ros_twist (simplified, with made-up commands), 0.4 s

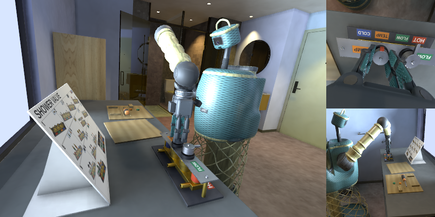R 666 255 114, 0 0 -100, 44 90 0, 36. Base. Camera 1075 663 364, -60 -76 -25, -80 60 9

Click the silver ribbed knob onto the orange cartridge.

twist: {linear: {x: 0.000, y: 0.000, z: 0.015}, angular: {x: 0.00, y: 0.00, z: 0.00}}
gripper: {position: 0.026}
cmd_vel: {linear: {x: 0.000, y: 0.000}, angular: {z: 0.000}}
